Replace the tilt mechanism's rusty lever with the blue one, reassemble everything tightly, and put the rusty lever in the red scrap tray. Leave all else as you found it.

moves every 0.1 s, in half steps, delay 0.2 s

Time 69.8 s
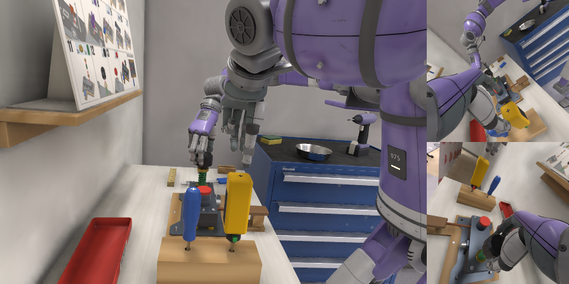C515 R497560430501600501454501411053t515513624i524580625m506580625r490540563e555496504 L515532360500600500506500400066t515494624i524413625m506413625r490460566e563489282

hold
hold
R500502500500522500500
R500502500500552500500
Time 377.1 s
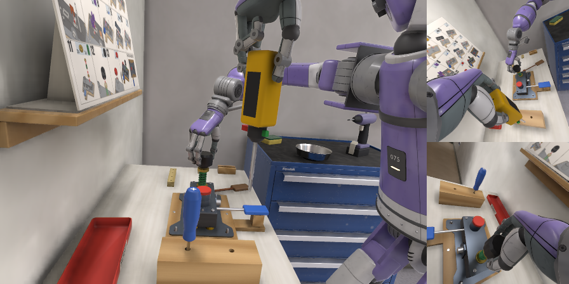C515 R498560430500600501443501418052t515513625i524580626m506580626r490540565e557496506 L518498350501600498556498417035t517481624i525430626m507431625r490457556e568486279

R502500499499402498500
R502500499500392500500
R501500497500386500500
R501500497500396500500t500503500i500496500m500496500e434504431
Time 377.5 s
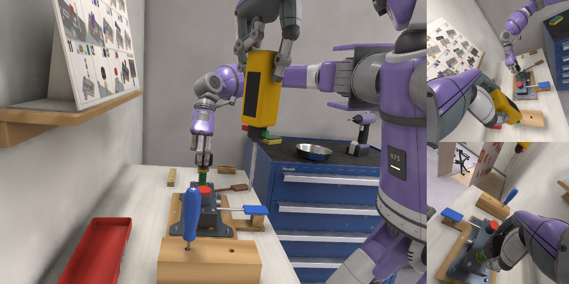C515 R498560430500600501502501400052t515513625i524580626m506580626r490540566e549500500 L518498350501600498556498417035t517481624i525430626m507431625r490457556e568485279

R500500500500434500500t499500500i500494500m500495500
R500498500501472502500t499500500m500495500
R501498502503498501500t499506499i500498499m500499499
R501500502503518501500t500515498i499495498m500496498r500500497
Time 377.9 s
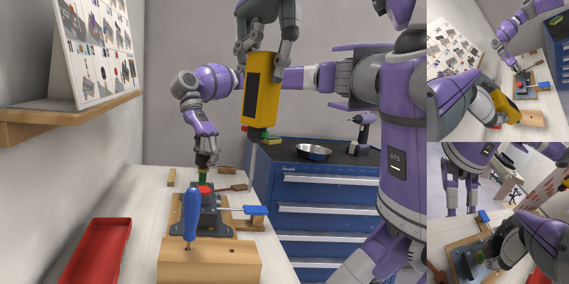C515 R498560429500600499565499424049t516513625i524577626m506577626r490540566e537502488 L517498349501600498556498417035t517481624i525430626m507431625r490457556e568486279

R498500501500558500500t501523496i499491498m500493497
R500500500500594500500m500492497r500500497
R501500502500612500500t502523496i499488498m500490498r500500497e570486567
R500500500500610500500t503522496
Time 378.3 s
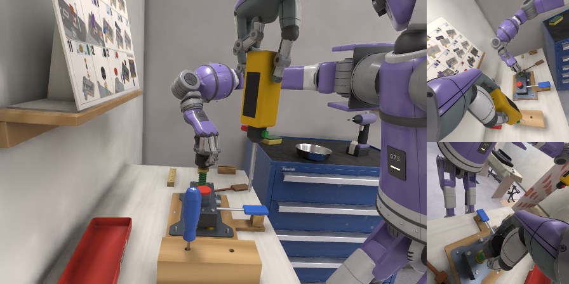C515 R498560429500600500553500415045t515516624i524575625m506575625r490540564e540502491 L517498350501600498556498417035t517481624i525430626m507431625r490457556e568486279

R500500500498602501500r500500497
R501500502498590501500t504522496r500501497
R501500502500584500500
R503500501500582500500t504522496r500501497
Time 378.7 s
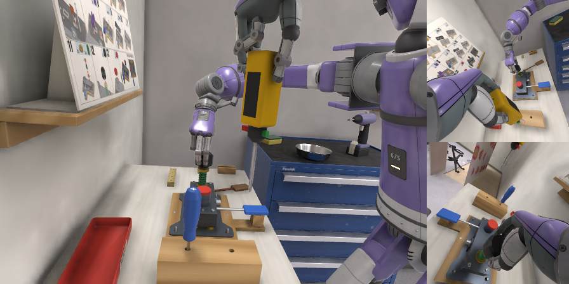C515 R498560430500600501478501402044t514516624i524575625m506575625r490540560e553500503 L518498350501600498556498417035t517481624i525430626m507431625r490457556e568485279

R503500501500582500500
R503500501500586500500
R502500499501590502500t505522496m499489497r500501499
R502500499501596502500
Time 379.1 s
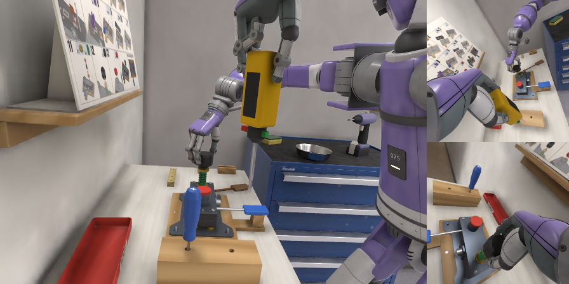C515 R498560430500600500427500432044t514517624i524576625m506575625r490542557e558499506 L517498350501600498556498417035t517481624i525430626m507431625r490457556e568485279

R502500499500604500500e440514455
R500500500500610500500
R500500500503614501500e414518420
R502500499503618501500
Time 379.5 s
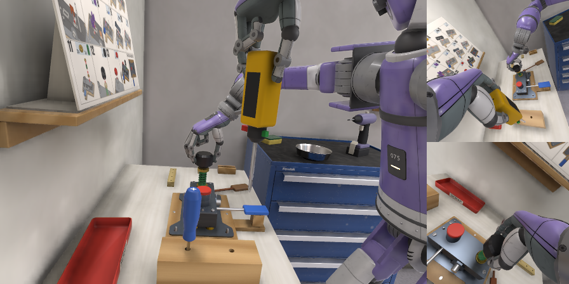C515 R498560430500600499400500494044t515517624i524576625m505575625r490543556e551502502 L517498350501600498556498417035t517481624i525430626m507431625r490457556e568485279

R502500499502616499500e424506409
R502500499502602499500t503514498i499492499m500493499e438480419
R502498499504564499500t501503500i500498500m500498500e461472447
Rt500499500i500501500m500501500
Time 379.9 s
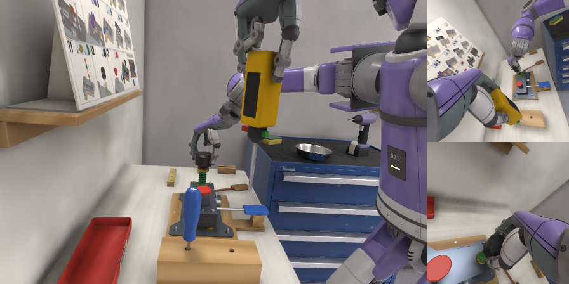C515 R498560430500600498428501569044t515517624i524576625m505575625r490543556e536505486 L517498350501600498556498417035t517481624i525430626m507431625r490457556e568485279

R500500500502500499500t500499500i500501500m500501500e496486493
R500500500502492499500t500498500i500501500m500501500e498482501
R500500500502492499500t500497500i500502500m500502500
Ri500503500m500503500
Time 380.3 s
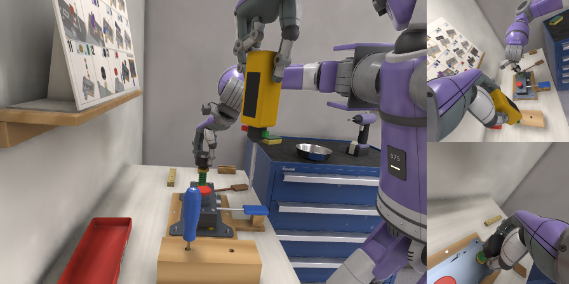C515 R498560430499600500449500586048t515515625i524578626m505577625r490543556e531501479 L517498350501600498556498417035t517481624i525430626m507431625r490457556e568485279

Ri500502500
Rr500499502
R500498500500486500500r500499505e505488508
R500498500500446500500t500501500m501500500r500497506e522468538
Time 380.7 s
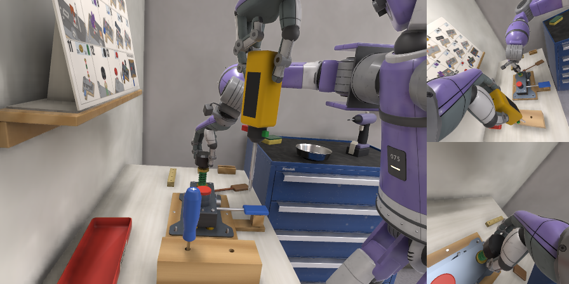C515 R498560430500600500446500584053t515512625i524581626m505580625r490543556e531499479 L517498350501600498556498417035t517481624i525430626m507431625r490457556e568486279

R500498500499408498500r500498506
R502502503499390498500r500499505
R501500502498386501500
R501500502498386501500
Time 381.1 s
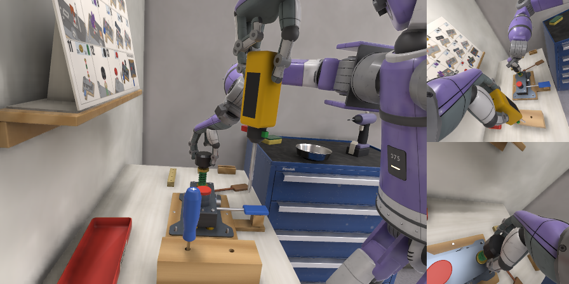C515 R498560430500600500420500561053t515513625i524581626m506580625r490540562e535495486 L517498349501600498556498417035t517481624i525430626m507431625r490457556e568486279

R500498500498388501500r500500501
R500498500498398501500e563492545
R500500500498406501500
R498500501498414501500
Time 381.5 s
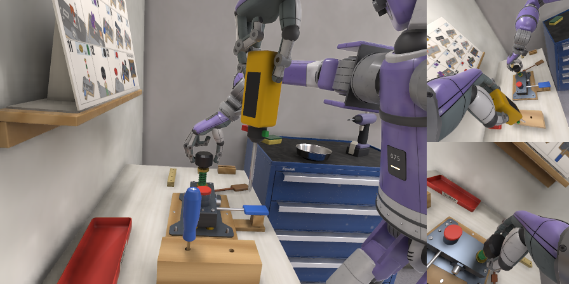C515 R498560430501600500401501484053t515513625i524581626m506580625r490540565e551495502 L518498350501600498556498417035t517481624i525430626m507431625r490457556e568485279

R498502501499418498500
R498498501500424500500
R498498501498424501500
R500500500498424501500
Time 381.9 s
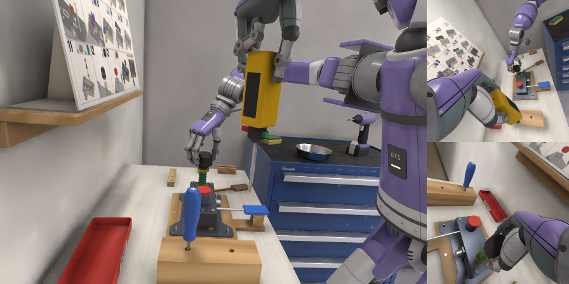C515 R498561430501600501430501428053t515513625i524581626m506580625r490540566e557493506 L517498350501600498556498417035t517481624i525430626m507431625r490457556e568485279

R499500498500420500500e467520479
R501500497500410500500
R502500499500398500500
R501496497498390501500
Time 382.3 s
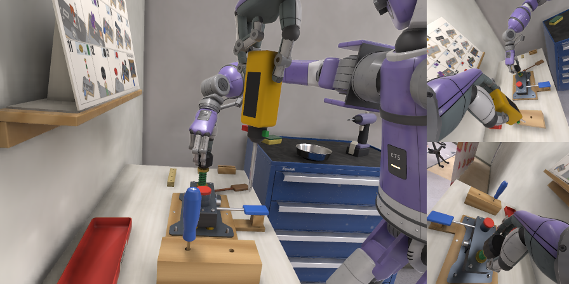C515 R498560430500600501479500402053t515513625i524581626m506580625r490540566e552495503 L518498350501600498556498417035t517481624i525430626m507431625r490457556e568485279

R502500499500386500500t500501500i500499500m500499500e429506427
R502500499502416499500t500505500i500495500m500495500
R500500500502456499500m500495500
R501500502502492499500t499500500i500495500m500495500
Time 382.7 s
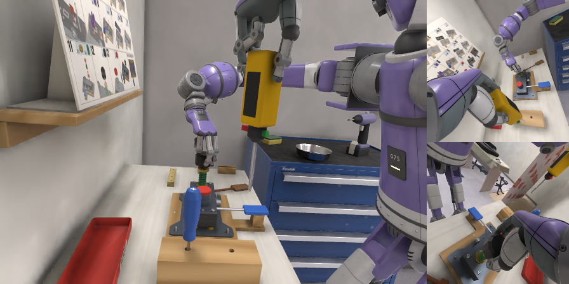C515 R498560430500600499552500415052t515513625i524581626m506580625r490540566e540499491 L517498350501600498556498417035t517481624i525430626m507431625r490457556e568485279

R500500500501508502500t499506499i500498499m500498499 Lt505455481i496524491m498519493
R500500500501542502500t500515498i499495499m500495498r500501498
R500500500501582502500t501523495i499492498m500491497r500500497e551492557
R500500500500606500500r500500497
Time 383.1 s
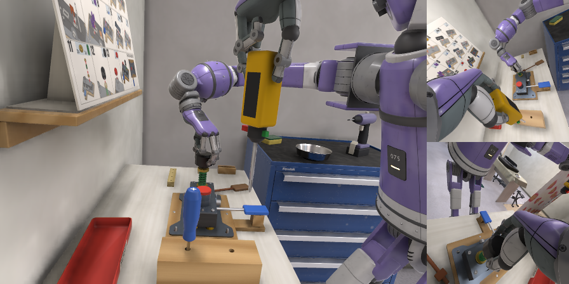C515 R498560429500600500565500424047t516514625i524576625m506576625r490540566e537499488 L518498350501600498556498417035t517481624i525430626m507430625r490457556e568485279

R500500500500612500500t501523495i499490498m499489497r500500497
R500500500500606500500r500500497e562486551
R500500500498592501500t502522496i499489499r500500497
R500500500498584501500r500501497
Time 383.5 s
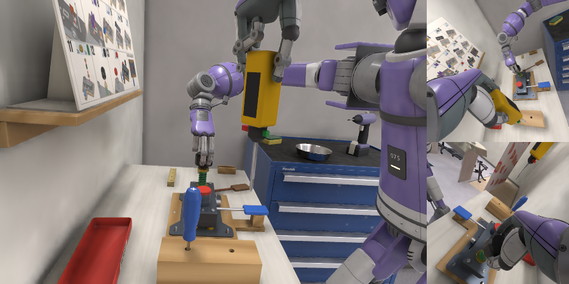C515 R498560430500600501504501400044t515517624i524576625m507576625r490540562e548497500 L518498350501600498556498417035t517480624i524429626m506430626r490457556e568485279

R500500500499580498500
R500500500499578498500r500501497
R501500502500576500500 Lt504455482
R501500502500582500500
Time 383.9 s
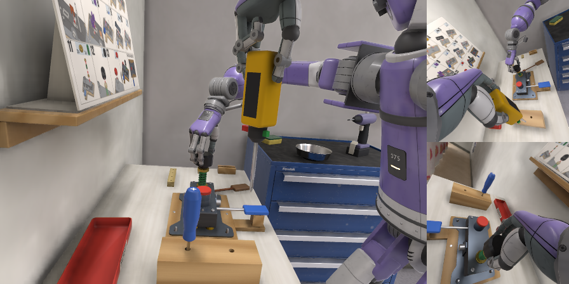C515 R498560430500600500444500417044t515517624i524575625m506576625r490541559e557495506 L517498350501600498556498417035t517480624i524429626m506430626r490457556e568485279

R500500500500588500500m500488497r500501499
R500500500502596499500
R498500501502606499500e432504451
R499500503502612499500
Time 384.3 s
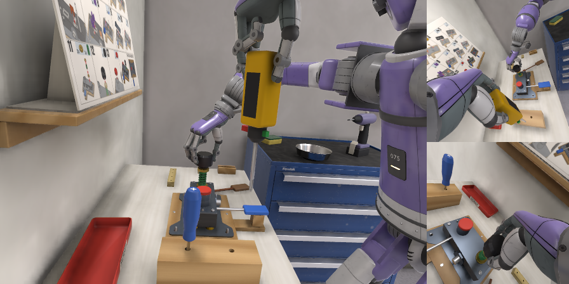C515 R498560430500600499408500462044t515517624i524575625m506576625r490542556e556497505 L517498350501600498556498417035t516480624i524429626m506430626r490457556e568485279

R501500502502618499500
R501500502502614499500e423512414
R501500502503614498500e429500410
R503500501503596498500t502512498i499494499m500493499e444484422
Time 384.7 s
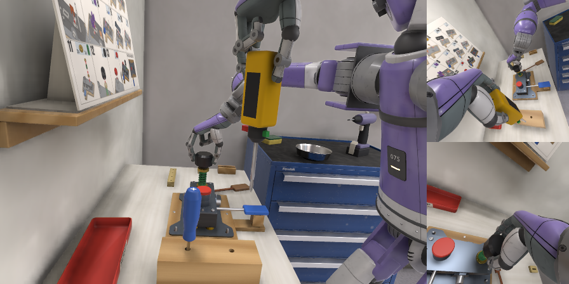C515 R498560430500600499408500538044t515517624i524575625m506576625r490542556e541499493 L517498350501600498556498417035t516480624i524429626m506430626r490457556e568486279

R502500499503554498500t500501500i500499500m500499500e469480453
Rt500499500i500501500m500501500
R501500502502498499500t500499500i500502500m500502500e498484497 Lt503455482
R501500502500472500500t500499500i500502500m500502500e509480518
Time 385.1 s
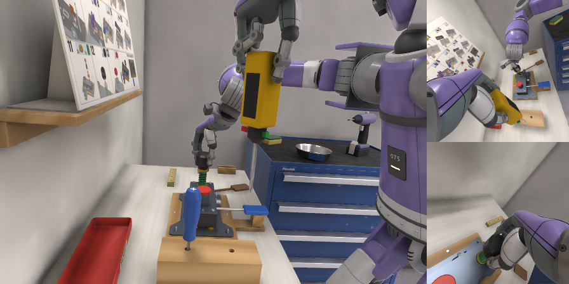C515 R498560430499600500448500586046t516516624i524576626m506577625r490542556e530497479 L517498349501600498556498417035t516480624i524429626m506430626r490457556e568485279

R500500500499430498500t500498500i500503500m500503500
R501500502499400498500t499497500m500502500
R501498502500388500500t500498500
R500500500500386500500i500501500r500499504
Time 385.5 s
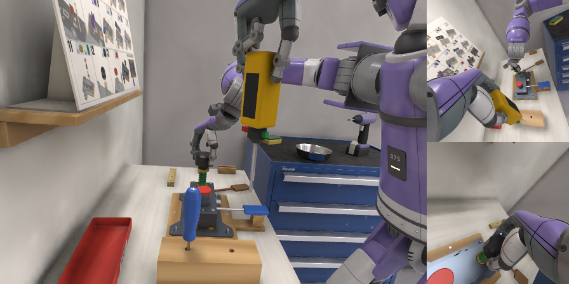C515 R498561430500600500430500572050t516514625i525578626m506579625r490542556e533494483 L517498349501600498556498417035t515480624i524429626m506430626r490457556e568486279

R500500500500386500500t500501500i499501500r500499505e582498575
R500500500498392501500r500499505
R498498501498400501500r500499505
R501500502498406501500r500499505
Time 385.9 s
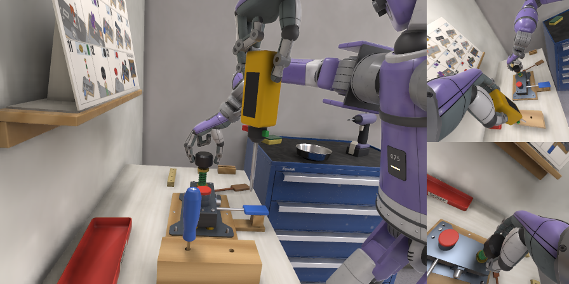C515 R498561430501600500400501499054t516512625i524580626m506580625r490542559e548493499 L518498350501600498556498417035t515480624i524429626m506430626r490457556e568485279

R498498501498418501500e521488515
R498498501498422501500
R497498499498426501500r500500501
R498500501500426500500
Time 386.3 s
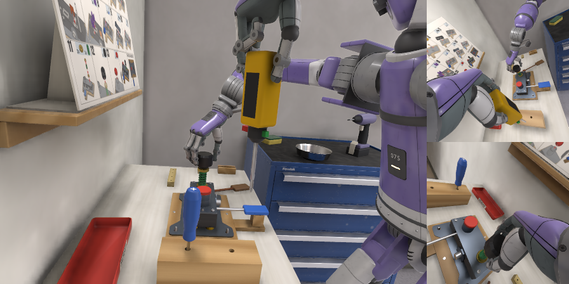C515 R498561430501600501423501437053t516513625i524581626m506580625r490540565e557492505 L517498350501600498556498417035t515480624i524429626m506430626r490457556e568485279

R498500501500422500500e476520485
R501500497500420500500e471534481
R502500499500408500500
R502500499500396500500
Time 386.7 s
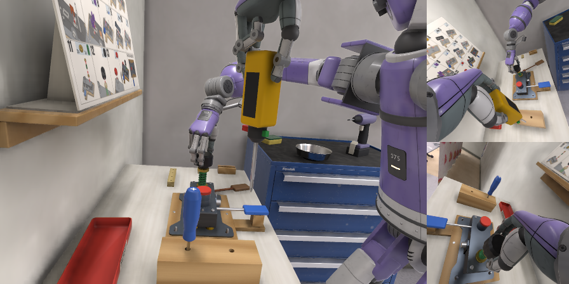C515 R498560430500600501466501406053t516513625i524581626m506580625r490540566e554493504 L517498350501600498556498417035t515480624i524429626m506430626r490457556e568485279

R501500497499386498500
R501500497500388500500t499502500i500498500m500498500
R502500499500420500500t499505500i500495500m500495500e452502445
R501500502502462499500t500505500i500495500m500495500 Lt506455482m499520492
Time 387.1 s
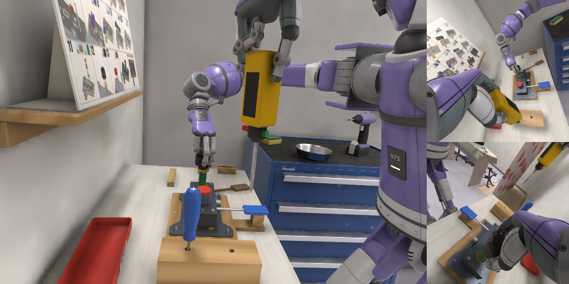C515 R498560430500600500536500407053t516513625i524581626m506580625r490540566e543498494 L518498350501600498556498417035t515480624i524429626m506430626r490457556e568485279

R501500502503494501500t499500500i500499500m500499500
R500502500503508501500t499505499i500499499m500499499r500500499
R500500500t500514498i500495499m500495498r500500497
R500500500500504500500t501522496i499491499m500491498
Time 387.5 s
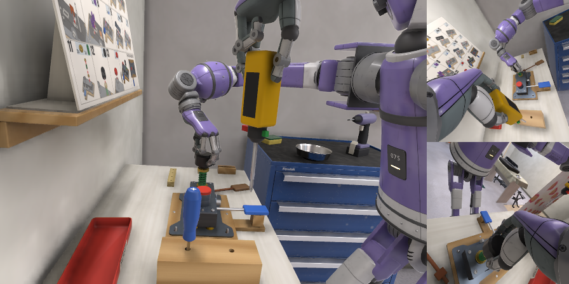C515 R498560429500600499567499426048t516514625i524577626m506576625r490540566e536499487 L517498350501600498556498417035t515480624i524429626m506430626r490457556e568485279

Ri499491499r500500497
Rt502523496i499489499m499489498r500500497
R502500499500502500500i499489498
R502500499501536502500r500500497
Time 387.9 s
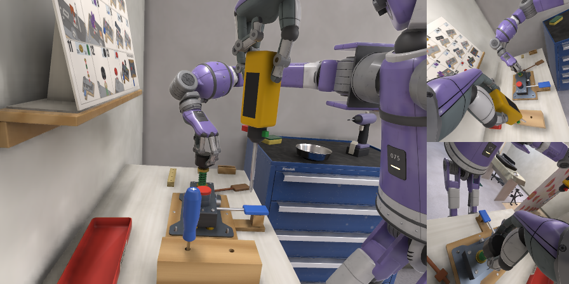C515 R498560430500600500564500423045t515516624i524575625m507576625r490540563e537499488 L517498350501600498556498417035t515480624i524429626m506430626r490457556e568485279

R500500500501580502500
R500500500500608500500r500501497e569488570
R501500502500612500500
R501500502500606500500
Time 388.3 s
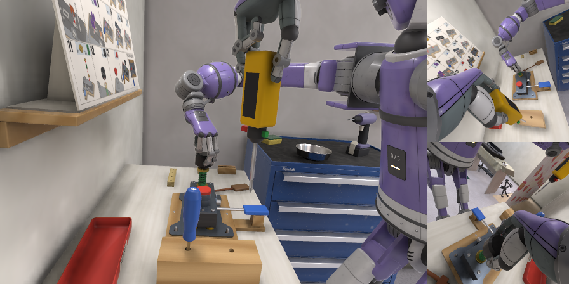C515 R498560429500600501540501409044t515515624i524574625m506575625r490540559e542499494 L517498350501600498556498417035t515480624i524429626m506430626r490457556e568485279

R501500502498590501500m500490497r500501498
R501500502500582500500
R501500502500578500500e520486513
R500502500500576500500
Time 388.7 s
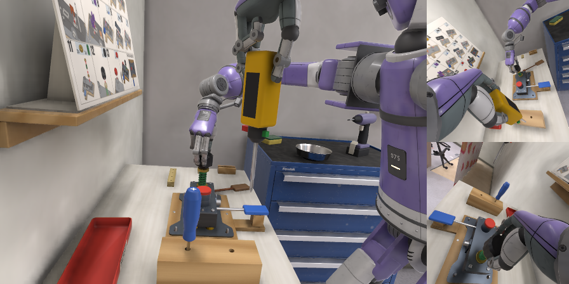C515 R498560429500600500468500405044t515516624i524575625m506575625r490542557e554496504 L517498350501600498556498417035t515480624i524429626m506430626r490457556e568485279

R501500502500576500500
R501500502502584499500
R500500500503590501500
R500500500501596502500
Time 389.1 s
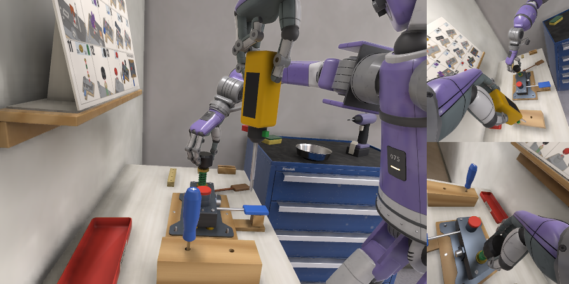C515 R498560430501600500423500436044t514516624i524575625m506576625r490542556e557495506 L517498350501600498556498417035t515480624i524429626m506430626r490457556e568486279

R501500502501606502500
R501500502503612501500
R500500500502616499500
R500500500502616499500e422514413
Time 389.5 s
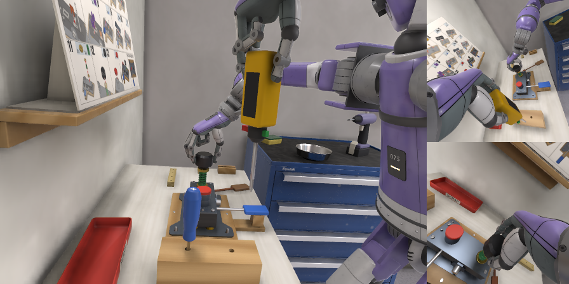C515 R498560430500600499400500499044t514517624i524575625m506576625r490542556e549497500 L517498350501600498556498417035t515480624i524429626m506430626r490457556e568486279

R503500501502614499500e430498407
R503500501504592499500t502511498i499494499m500494499e446482425
R503500501504550499500t499500500i500499500m500499500e472480456
R501500502502516499500t500499500i500501500m500501500
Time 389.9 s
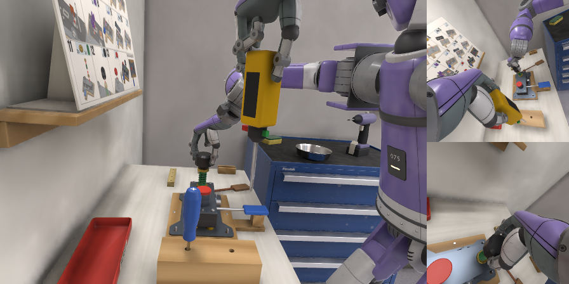C515 R498561430500600498432501573044t515517625i524576625m506576625r490542556e534500484 L517498350501600498556498417035t515480624i524429626m506430626r490457556e568485279

R501500502502496499500t500499500i500501500m500501500e498482497
R501500502502466499500t500498500i500502500m500502500e509480513
R500500500502426499500t499498500i500503500m500503500
R500500500500396500500t499497500m500503500
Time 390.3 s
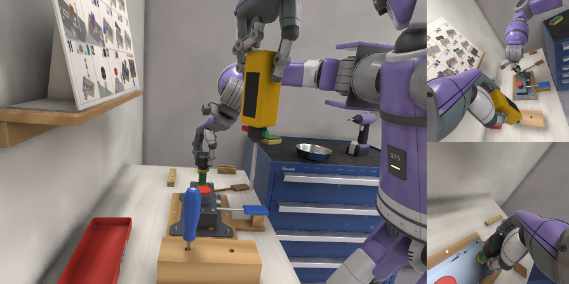C515 R498561430499600500448500586048t515514625i524577625m506577625r490542556e530496479 L517498350501600498556498417035t515480624i524429626m506430626r490457556e568485279

R501498502500386500500m500501500r500500501
R501498502500384500500t500499500r500499505
R498498501500386500500t500501500r500499505
R497498499498392501500r500499505e574496559
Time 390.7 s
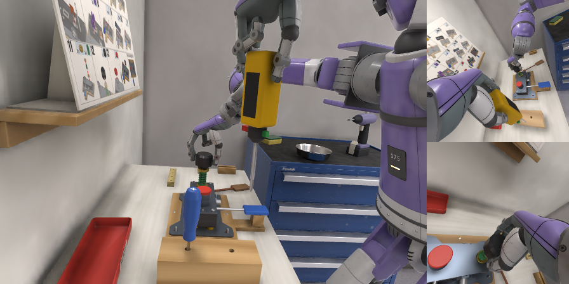C515 R498561430500600500407500537054t514512625i524580625m506580625r490542556e540494492 L517498350501600498556498417035t515480624i524429626m506430626r490457556e568485279

R498500501498402501500r500499505
R498500501498410501500r500499504
R498500501500416500500r500500503
R498498501500422500500
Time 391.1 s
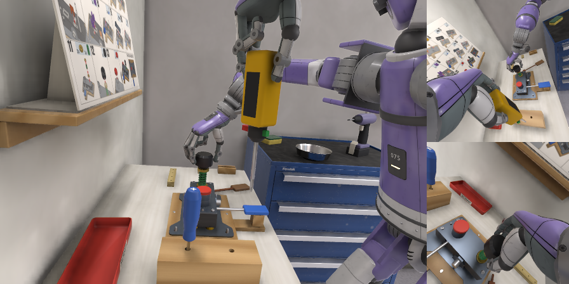C515 R498561429500600501408501462053t514512625i524580625m506580625r490541563e554493504 L518498350501600498556498417035t515480624i524429626m506430626r490457556e568485279

R498498501498426501500r500500501
R498500501498426501500
R497500499500424500500
R499500498500418500500e466528477 Lm499520491
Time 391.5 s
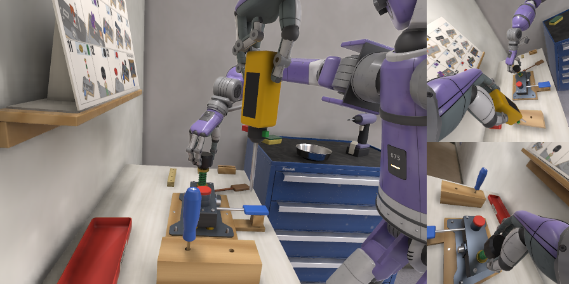C515 R498561430500600501444501417053t514513625i524580625m506580625r490540565e556492505 L517498350501600498556498417035t515480624i524429626m506430626r490457556e568485279

R502500499500406500500
R504500499500394500500
R501498497500388500500
R501500497500390500500t501502500i499498500m500498500
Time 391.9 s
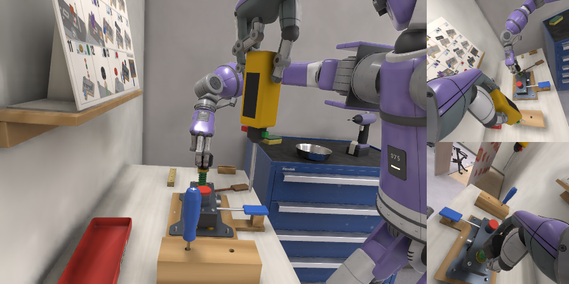C515 R498561430500600501500501400053t514513625i524580625m506580625r490540566e549497500 L517498350501600498556498417035t515480624i524429626m505430625r490457556e568486279

R499500498500424500500t501505500i499495500m500495500e453502447
R500500500502464499500t500501500i500495500
R501500502503494501500i501500500m501500500
R501500502503512501500t499507499i500499499m500499499
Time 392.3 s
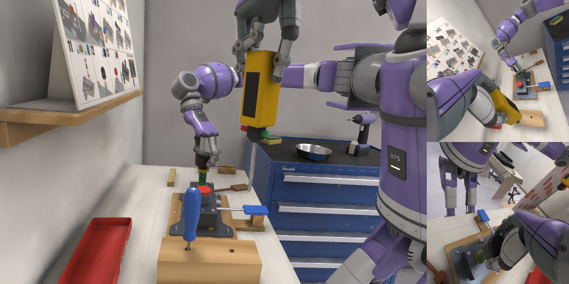C515 R498561429500600499564499423051t516513625i523578625m506578625r490540566e537499488 L517498350501600498556498417035t516480624i524429626m505430625r490457556e568485279

R500500500501550502500t500515498i499495499m500495499r500500497
R500500500500588500500t501523496i499491499m499491498
R501500502500610500500t501521496r500500497e568488568
R500500500500610500500t502523496i499489499m500489498r500500497
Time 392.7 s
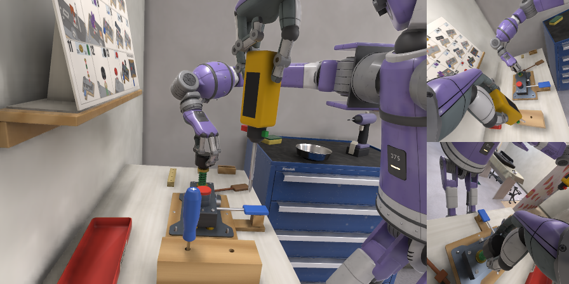C515 R498561429500600500555500417046t515515624i524576625m506576625r490540565e539499490 L517498349501600498556498417035t516480624i524429626m505430625r490457556e568485279

R500500500498602501500m500489497
R500500500498588501500i499489498r500500497
R500500500500582500500r500501497
R500500500500578500500e521488515
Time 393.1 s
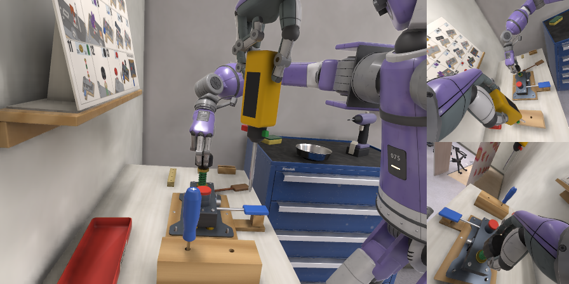C515 R498561430500600501481501402044t515516624i524575625m506575625r490540561e552497503 L518498350501600498556498417035t516480624i524429626m505430625r490457556e568485279

R501500502500578500500 Lt504455482
R501500502500578500500r500501498
R500502500500582500500
R500500500500590500500
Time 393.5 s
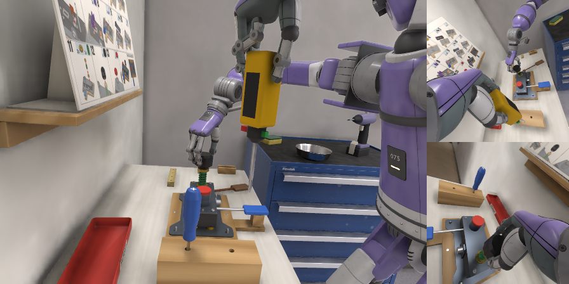C515 R498561430500600501431500427044t514516624i524575625m506576625r490541558e557495506 L517498350501600498556498417035t516480624i524429626m505430625r490457556e568486279

R500500500500598500500r500501499
R500500500500606500500
R501500502500612500500e422514431
R501500502502616499500
